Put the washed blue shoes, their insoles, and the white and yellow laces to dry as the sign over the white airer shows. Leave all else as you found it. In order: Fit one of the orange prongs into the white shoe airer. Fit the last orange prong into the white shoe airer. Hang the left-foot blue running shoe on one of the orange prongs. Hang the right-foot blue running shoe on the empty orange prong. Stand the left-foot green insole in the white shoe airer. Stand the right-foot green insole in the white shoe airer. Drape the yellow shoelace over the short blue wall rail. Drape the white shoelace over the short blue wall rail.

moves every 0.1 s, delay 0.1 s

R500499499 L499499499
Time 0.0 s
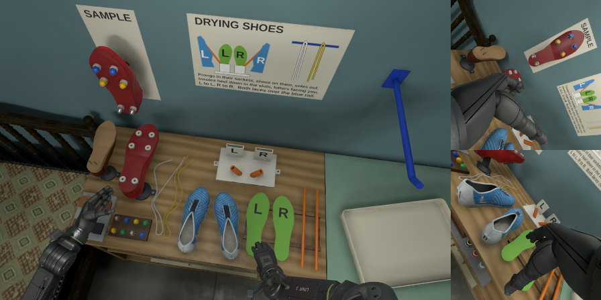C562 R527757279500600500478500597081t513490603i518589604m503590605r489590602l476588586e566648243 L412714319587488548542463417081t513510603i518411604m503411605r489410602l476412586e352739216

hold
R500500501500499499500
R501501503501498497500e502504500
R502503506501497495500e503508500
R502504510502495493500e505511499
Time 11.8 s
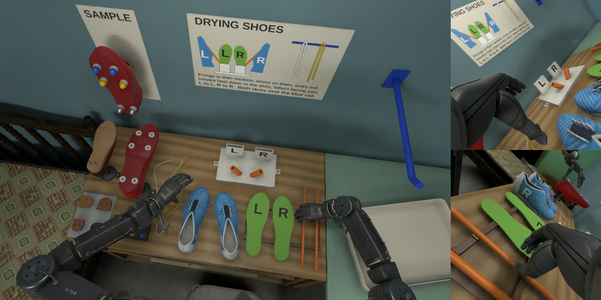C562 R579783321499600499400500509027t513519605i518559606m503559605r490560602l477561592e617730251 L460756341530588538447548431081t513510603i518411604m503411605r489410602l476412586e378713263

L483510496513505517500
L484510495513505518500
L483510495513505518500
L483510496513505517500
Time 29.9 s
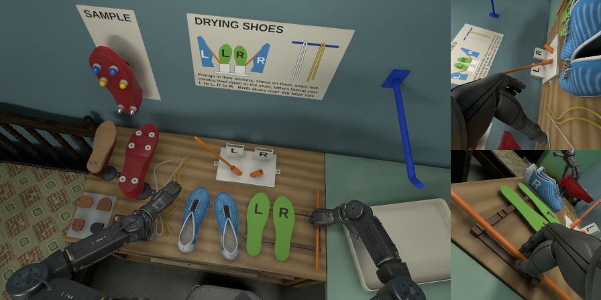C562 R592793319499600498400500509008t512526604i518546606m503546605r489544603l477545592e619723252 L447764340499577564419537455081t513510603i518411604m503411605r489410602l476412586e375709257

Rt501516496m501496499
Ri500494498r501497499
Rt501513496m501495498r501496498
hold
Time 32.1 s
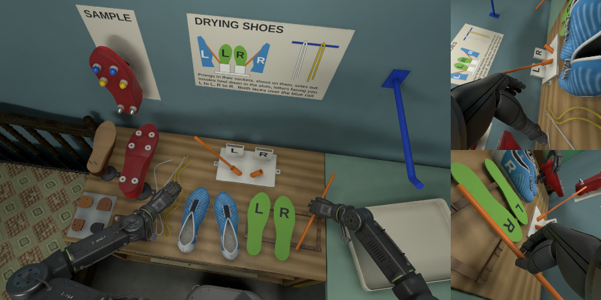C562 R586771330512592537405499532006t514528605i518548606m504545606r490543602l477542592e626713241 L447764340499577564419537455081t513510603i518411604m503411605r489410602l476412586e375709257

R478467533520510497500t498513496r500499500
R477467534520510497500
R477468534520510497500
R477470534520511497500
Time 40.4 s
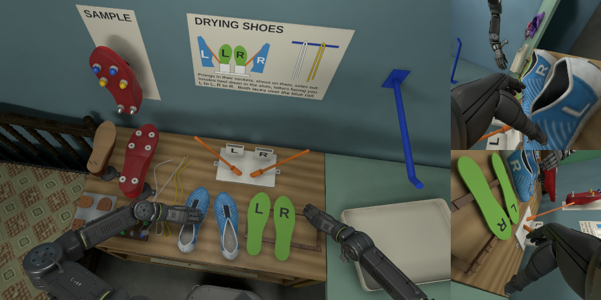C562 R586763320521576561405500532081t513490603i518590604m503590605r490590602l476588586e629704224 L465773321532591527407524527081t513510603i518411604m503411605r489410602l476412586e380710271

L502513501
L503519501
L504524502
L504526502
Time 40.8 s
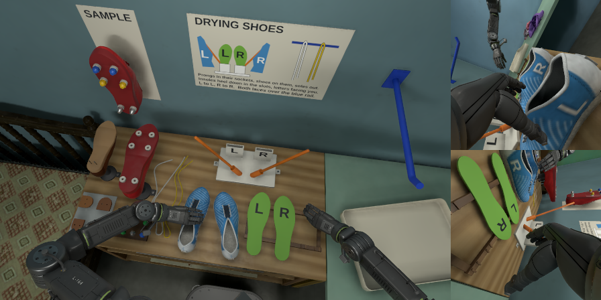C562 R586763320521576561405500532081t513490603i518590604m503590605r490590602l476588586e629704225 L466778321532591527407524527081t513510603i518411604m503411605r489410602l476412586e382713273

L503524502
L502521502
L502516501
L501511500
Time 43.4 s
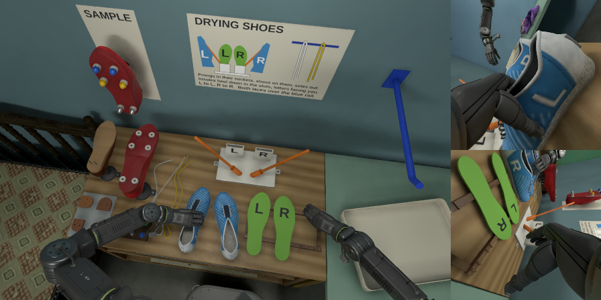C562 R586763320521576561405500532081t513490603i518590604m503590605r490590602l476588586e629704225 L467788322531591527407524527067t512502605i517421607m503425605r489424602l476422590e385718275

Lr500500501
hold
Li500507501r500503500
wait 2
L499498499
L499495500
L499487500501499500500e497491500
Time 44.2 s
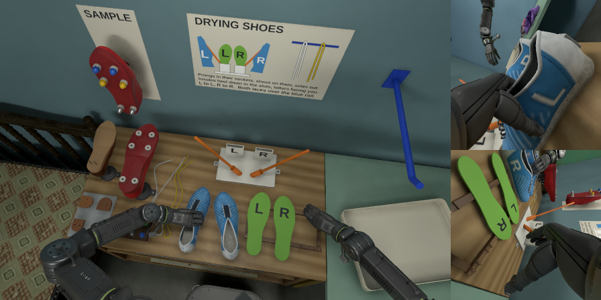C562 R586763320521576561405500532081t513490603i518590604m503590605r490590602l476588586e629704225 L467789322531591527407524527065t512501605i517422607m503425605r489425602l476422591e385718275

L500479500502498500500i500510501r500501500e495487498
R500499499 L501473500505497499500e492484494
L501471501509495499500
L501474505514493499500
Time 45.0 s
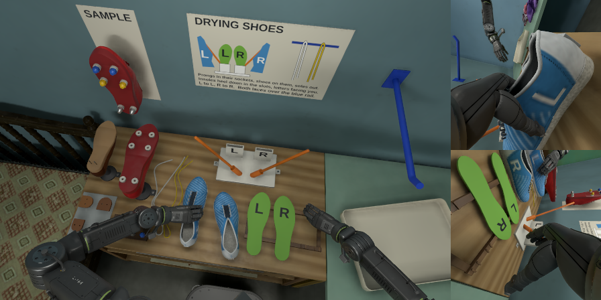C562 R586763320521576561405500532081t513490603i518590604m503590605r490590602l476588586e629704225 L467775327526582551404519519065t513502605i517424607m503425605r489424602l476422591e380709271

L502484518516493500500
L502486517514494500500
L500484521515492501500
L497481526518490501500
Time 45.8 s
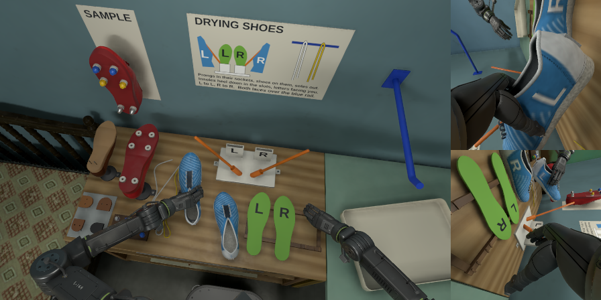C562 R586763320521576561405500532081t513490603i518590604m503590605r490590602l476588586e629704225 L467761346510555583401511505065t513502605i518423607m503425605r489424602l476422591e382722267

L487463532520487503500
L485460532519486503500
L484457531519486504500
L484455530518486505500
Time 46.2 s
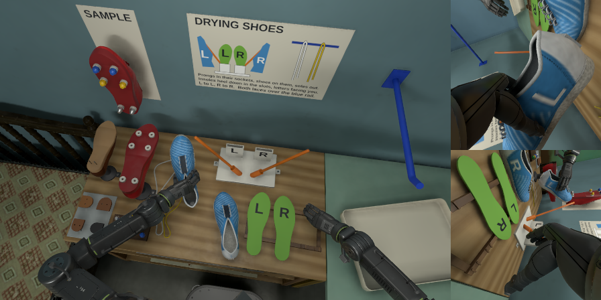C562 R586763320521576561405500532081t513490603i518590604m503590605r490590602l476588586e629704225 L462748357495536593401508492065t513502605i518423607m503425605r489424602l476422591e385728267

L484454528517485505500
L484454527516484505500
L485455526516483505500
L487457525515483506500
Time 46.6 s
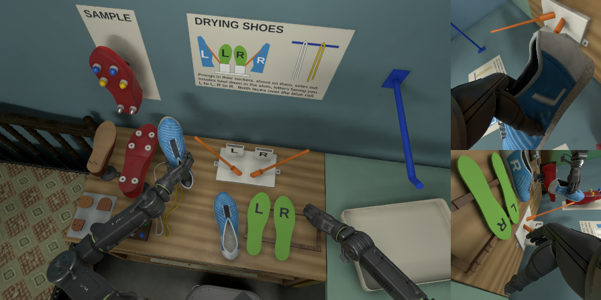C562 R586763320521576561405500532081t513490603i518590604m503590605r490590602l476588586e629704225 L456735366479519596403506478065t513502605i518423607m503425605r489424602l476422591e387731270

L490461524514482507500
L493466524513482507500e526512526
L497472523512481507500
L501477522511481507500t499464497i499507501m501513499r500502501
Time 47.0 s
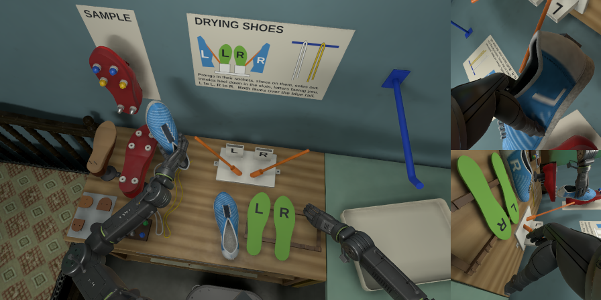C562 R586763320521576561405500532081t513490603i518590604m503590605r490590602l476588586e629704224 L452719376457499590410505457065t513502605i518423607m503425605r489424602l476422591e397736279

L504483521510481508500
L507487519510481508500
L509492517510480508500r500505500
L511497514510480508500
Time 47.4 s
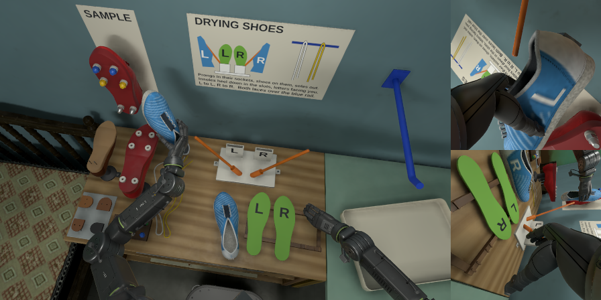C562 R586763320521576561405500532081t513490603i518590604m503590605r490590602l476588586e629704224 L452713383439485578421504439066t512501605i517422607m504425605r489424603l476422591e410741288

L512500510509481508500
L512502507508482508500
L510502504506485506500
L507501501505489504500
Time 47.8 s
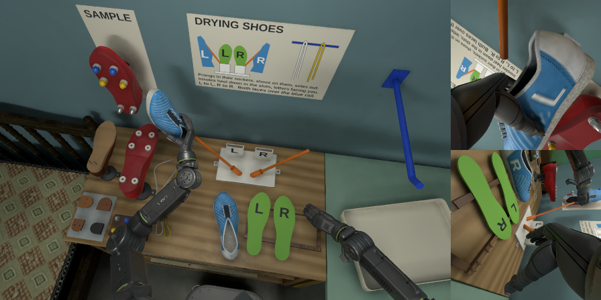C562 R586763320521576561405500532081t513490603i518590604m503590605r490590602l476588586e629704224 L455713387425471560437505423066t512502605i517422607m504425605r490425603l476422591e424745293

L504500500
hold
hold
L499499498500500501500
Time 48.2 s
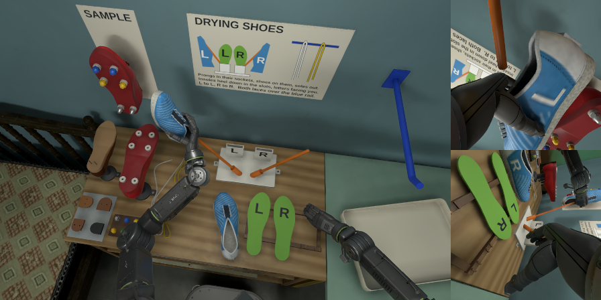C562 R586763320521576561405500532081t513490603i518590604m503590605r490590602l476588586e629704224 L457713387422468553442506419066t512502605i517422607m504425605r490425603l476422591e427745294

hold
hold
L503501498501500500500
L508504497
L516509494502501500500
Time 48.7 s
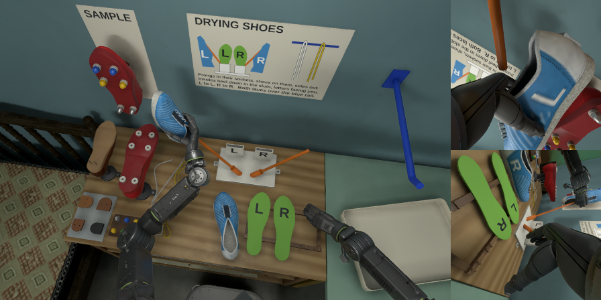C562 R586763320521576561405500532081t513490603i518590604m503590605r490590602l476588586e629704224 L458714387422467553442506419066t512502605i517422607m504425605r490425603l476422591e427745294

L523514492503501501500t499465497i501508501m499513499
L526519492503501500500
L527524493
L524528494501500498500
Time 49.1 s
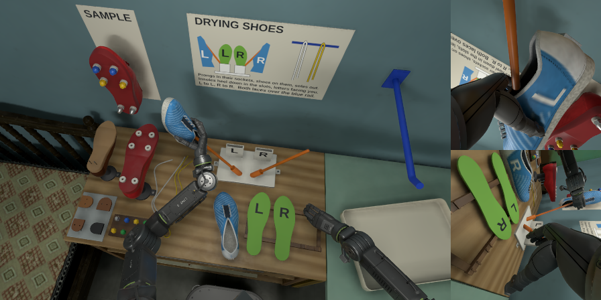C562 R586763320521576561405500532081t513490603i518590604m503590605r490590602l476588586e629704224 L465719385422465553441508419065t512502605i518423607m504425606r489425603l476422591e431748293

L521532495499500497500
L519534496499501496500e518506497
L517535497498501495500
L516535498498501495500
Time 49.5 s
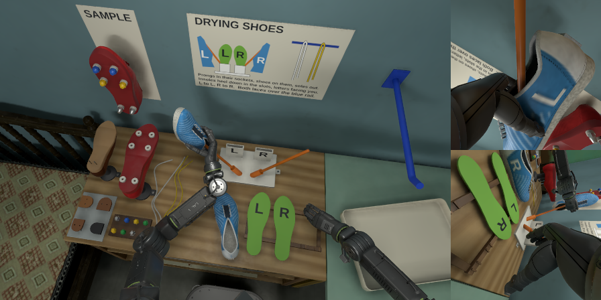C562 R586763320521576561405500532081t513490603i518590604m503590605r490590602l476588586e629704224 L474732383421469553441510420065t512502605i518423607m504425606r489425603l476422591e440751291

L515535498497500495500
L514532498497499496500
L513530497497497497500i499506501
L512528497497497498500
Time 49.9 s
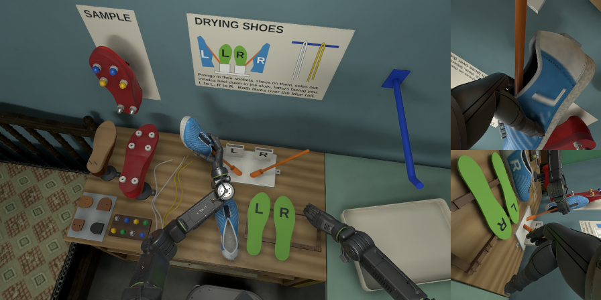C562 R586763320521576561405500532081t513490603i518590604m503590605r490590602l476588586e629704224 L479744383419475553443511419065t512502605i518423607m504425606r489425603l476422591e446753290

L511527497497496498500
L511525498496496498500
L510523498497496498500r500502500
L508518498497497498500
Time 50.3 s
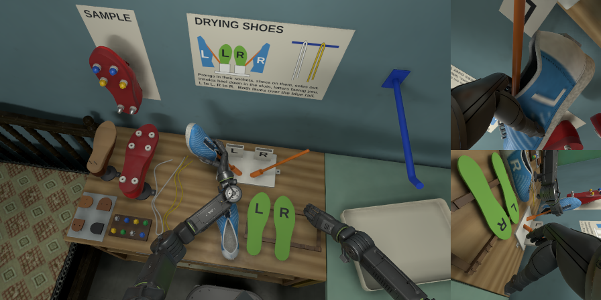C562 R586763320521576561405500532081t513490603i518590604m503590605r490590602l476588586e629704224 L483753382416478550447509415066t512502605i517421607m504426606r489425603l476422591e454754289

L506513498
Lr501504500
hold
L499500499
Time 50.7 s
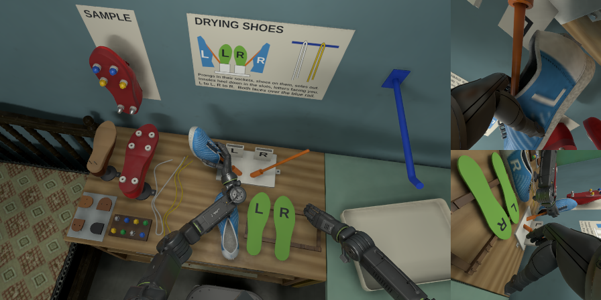C562 R586763320521576561405500532081t513490603i518590604m503590605r490590602l476588586e629704224 L485757382415480549448508415066t512502605i517421607m504425606r490425603l476422591e457754289

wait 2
L499499499
Lt500482501i500504501m500506500r500502500
Lt501500500i501500500m500501500r500500501
Lt500501500i500499500m500499500r500499500l500499500
Lt499500500m500498500r500498500l500498499
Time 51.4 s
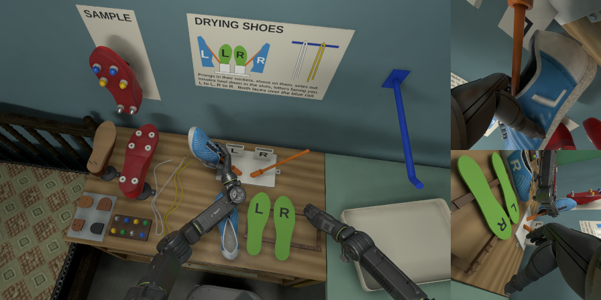C562 R586764320521576561405500532081t513490603i518590604m503590605r490590602l476588586e629704224 L485757382415480549448508415072t514507604i518420607m504425606r490425603l476422591e457754289

Lt499498501i499499500m500497500r500497500l500497499
Lt499498501m500496500r500496500l500496499
Lt499500500i500496499m500490500r500489500l499491496
Lt498501500i500493498m500488500r500488499l500491496
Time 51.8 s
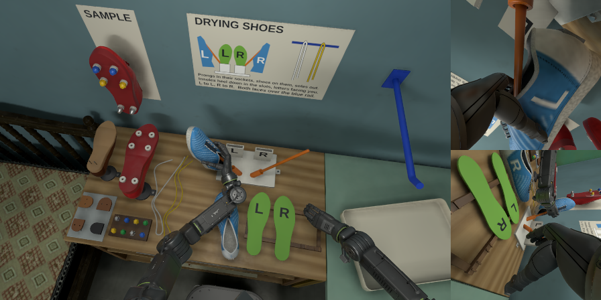C562 R586763320521576561405500532081t513490603i518590604m503590605r490590602l476588586e629704224 L485757382415480549448508415078t514509604i517418606m504420606r490419603l477419589e457754289

Li500492497
Lt498501499m500495499
Lt498500500i500498499
L499499499
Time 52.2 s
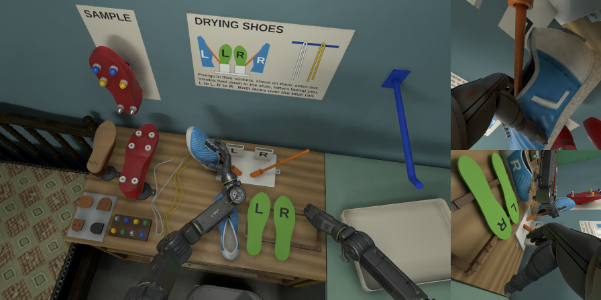C562 R586763320521576561405500532081t513490603i518590604m503590605r490590602l476588586e629704224 L485757382415480549448508415081t513511603i517413605m504410605r490410602l477412586e457754289

L500499498
L501498497
L505497495
L511495492
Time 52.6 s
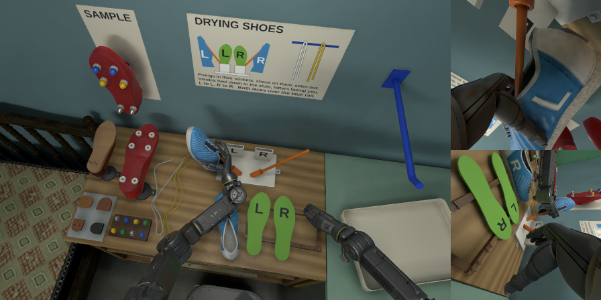C562 R586763320521576561405500532081t513490603i518590604m503590605r490590602l476588586e629704224 L485757382415480549448508415081t512512603i517415605m504410605r490410602l477412585e457754289

R496499499499499500500 L517493488t499498501e513504494
R490500498499498501500 L521491484499501499500t500498501e515506491
R478501498497496503500 L520491482497503498500t501499500
R463502497495493506500 L515492482494506497500t501500500
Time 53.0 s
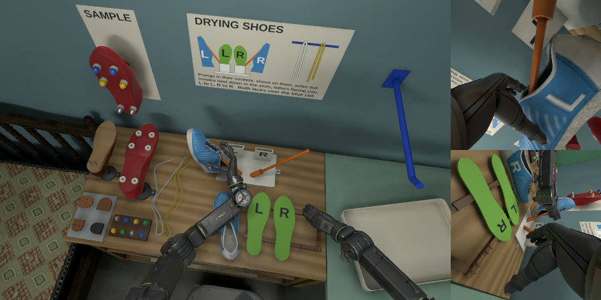C562 R583764320518578560405499530081t513490603i518590604m503590605r490590602l476588586e629705225 L492754377416482551447507415081t512510603i517415605m504410605r490410602l477412585e461756286

R450502497493491507500 L508493483491510496500
R442502496492489508500 L500495483488513495500
R439502496491489508500e493520532 L494496480487515494500
R439502495491489509500e490521534 L490497477486516494500
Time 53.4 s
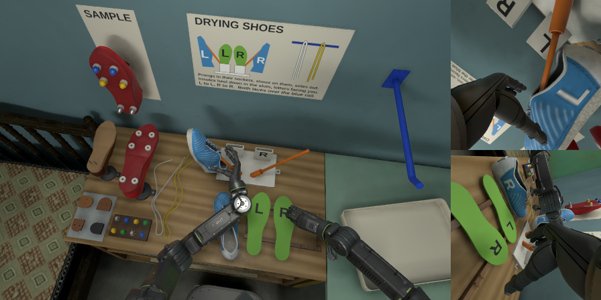C562 R565765319505584554402493520081t513490603i518590604m503590605r490590602l476588586e628711234 L494753372423494563436500423081t513510603i517415605m504410605r490410602l477412585e455761281

R440501495492490508500e488520535 L486497475487516495500
R441502495492490508500 L483498474487516495500
R442502495492490507500 L479499474487516496500
R442502496492490507500 L476500475486516495500
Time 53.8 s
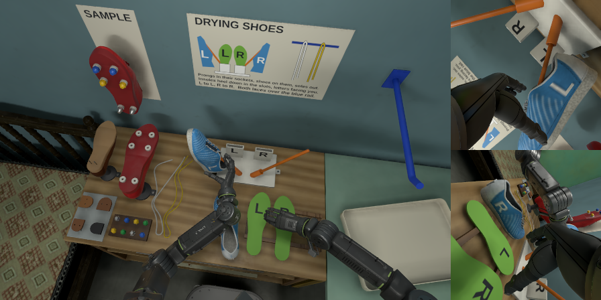C562 R544766317490589545402485509081t513490603i518590604m503590605r490590602l476588586e623718246 L490753363437509577422492437081t513510603i517415605m504410605r490410602l477412585e441764274

R442503496492490507500 L473500477486516495500
R442504497492490507500 L470500478485515495500
R442505497491489508500 L467500480485514495500
R443506498490489508500 L464500481484514495500
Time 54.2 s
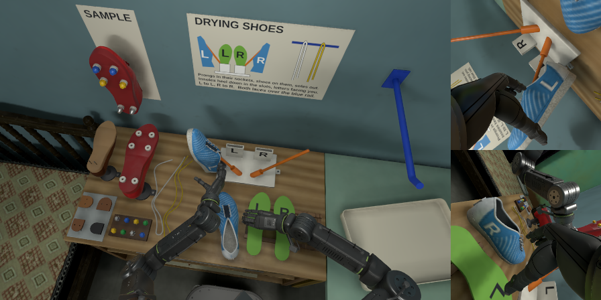C562 R524768316478591534403477499081t513490603i518590604m503590605r490590602l476588586e615726258 L481754356453527584412488455081t513510603i517414605m504410605r490410602l477412585e423762270

R447508499490488509500 L461499483483513494500
R455511500489488509500 L459497484482512493500
R466511501490489508500e471517521 L458494485482511492500
R479509501493491506500e479512514 L458491485482510491500
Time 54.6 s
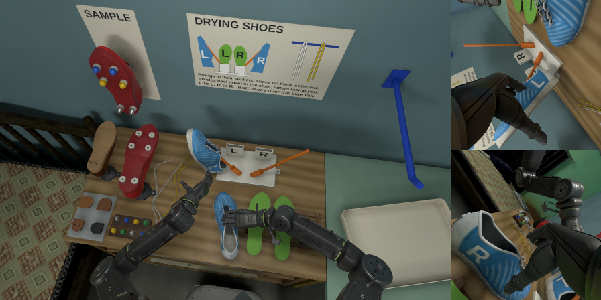C562 R508771316465592518406467489081t513490603i518590604m503590605r490590602l476588586e603734268 L468754350469546583405487472081t513510603i517414605m504410605r490410602l477412585e403751267

R489506500496494504500 L459489485482510491500
L460487484482510491500
L462487484482510491500
L464488483483510491500
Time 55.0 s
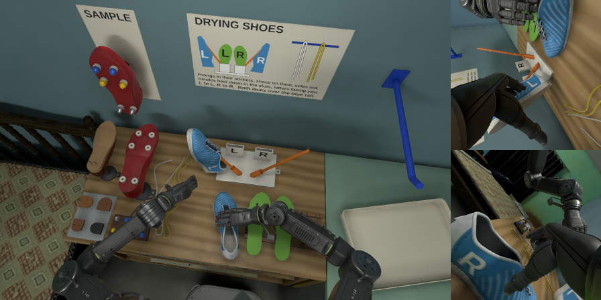C562 R504773316461591513408463485081t513490603i518590604m503590605r490590602l476588586e600736270 L456751344486565574401493487081t513510603i517414605m504410605r490410602l477412585e385732262

L470490486485509492500
L477492490489507494500
L485495494493504496500
L492497497
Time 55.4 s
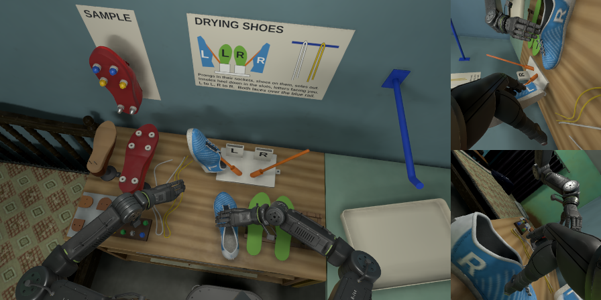C562 R505773316461591513408463485081t513490603i518590604m503590605r490590602l476588586e600736270 L448749340498576565400500497081t513510603i517414605m504410605r490410602l477412585e376715257

hold
hold
hold
R501502499
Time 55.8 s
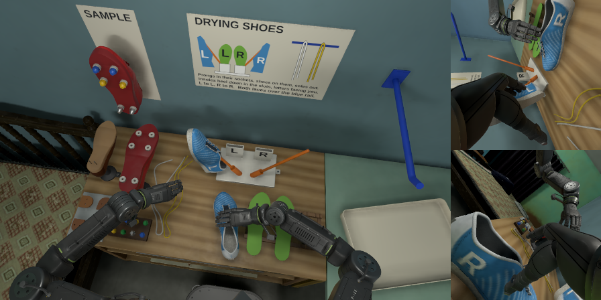C562 R505773316461591513408463485081t513490603i518590604m503590605r490590602l476588586e600735270 L447748340499577564400500498081t513510603i517414605m504410605r490410602l477412585e376713257

R500506499
R499513499
R498519500
R498524500
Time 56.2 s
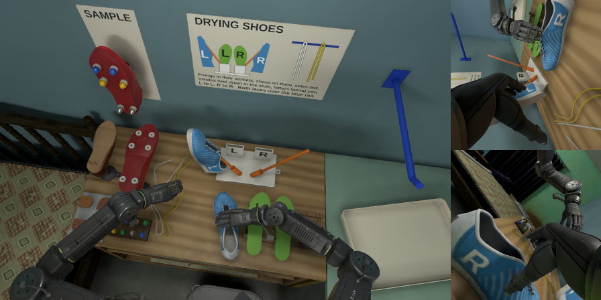C562 R504776316461591513408463485081t513490603i518590604m503590605r490590602l476588586e600736270 L447748340499577564400500498081t513510603i517413605m504410605r490410602l477412585e376714257

R497525500
R497524500
R497522500
R498517499
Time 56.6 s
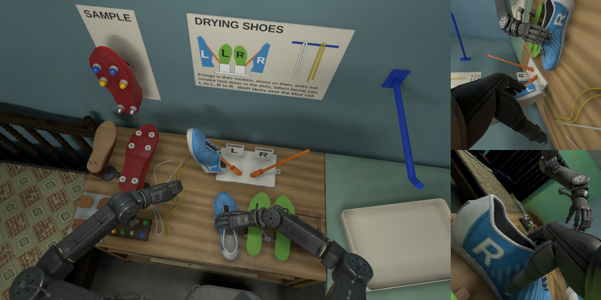C562 R503785316461591513408463485081t513489603i518590604m503590605r490590602l476588586e596742269 L447748340499577564400500497081t513510603i517413605m504410605r490410602l477412585e376714257

R499512499
hold
hold
R500501499
